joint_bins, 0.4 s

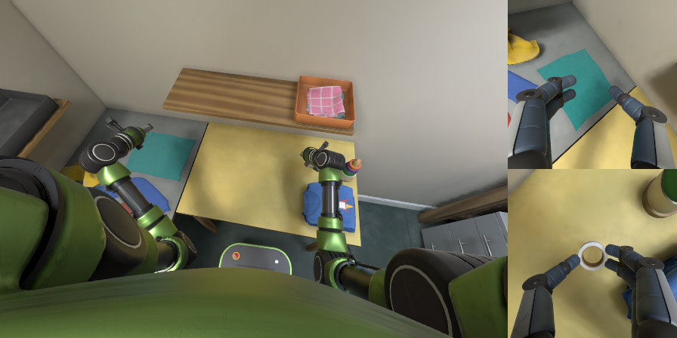R joints -1 0 102 22 -62 116, 569 -206 72, 30 -22 -93, -59 -81 0, 35, tips 0 -26 145, 12 27 147, -12 25 146. L joints 47 -1 126 50 -79 88, 488 504 269, 59 40 -71, 70 -69 20, 47, tips 0 33 145, 12 -31 146, -12 -32 147. Torso joints 663. Base. Camera 96 9 869, 45 6 -89, 13 -99 0

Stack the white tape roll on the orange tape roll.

137 123 139 134 118 119 41 128 128 128 128 128 128 128 128 128 128 128 128 128 128 128 95 128 128 128 128 128 128 128 128 128 128 128 128 128
